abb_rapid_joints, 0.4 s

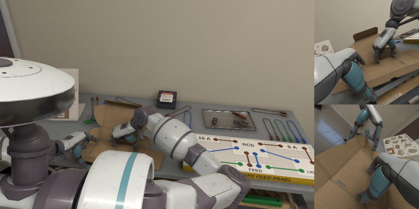R joints 72 36 -57 102 72 -64 -39, 688 -23 882, 20 -1 -98, 6 100 1, 56, tips 22 3 153, 20 103 154, 9 55 82. L joints 61 62 -68 134 4 -51 84, 595 116 912, 32 -32 -89, -92 11 -37, 75, tips 21 7 153, 22 -123 155, 8 -54 93. Torso joints 481. Base. Camera -223 -279 1711, 85 9 -53, 12 -99 3
T_ROB_R: MoveAbsJ [71.6,36.4,-57.2,102.4,72.1,-64.1,-38.6], vmax, fine, tool0;
T_ROB_R: g_MoveTo 55.8;
T_ROB_R: Set_thumb [21.7,2.7,152.6];
T_ROB_R: Set_index [20.4,103.0,153.6];
T_ROB_R: Set_middle [8.8,54.8,82.3];
T_ROB_L: MoveAbsJ [61.2,61.6,-67.5,133.6,3.6,-51.5,83.9], vmax, fine, tool0;
T_ROB_L: g_MoveTo 74.7;
T_ROB_L: Set_thumb [21.3,6.8,153.2];
T_ROB_L: Set_index [21.5,-122.7,154.6];
T_ROB_L: Set_middle [8.3,-53.9,92.8];
Set_torso [480.9];
Set_base [0.0,0.0,0.0];

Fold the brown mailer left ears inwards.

T_ROB_R: MoveAbsJ [71.0,36.0,-57.7,100.9,72.4,-63.6,-40.3], vmax, fine, tool0;
T_ROB_R: g_MoveTo 40.7;
T_ROB_R: Set_thumb [22.2,14.4,153.9];
T_ROB_R: Set_index [21.8,96.8,154.3];
T_ROB_R: Set_middle [8.8,54.9,82.2];
T_ROB_L: MoveAbsJ [70.4,58.2,-68.3,128.0,22.3,-54.2,75.8], vmax, fine, tool0;
T_ROB_L: Set_thumb [21.6,7.6,153.4];
T_ROB_L: Set_index [22.0,-123.2,154.5];
T_ROB_L: Set_middle [8.3,-53.9,93.0];
Set_base [-0.1,0.0,0.0];
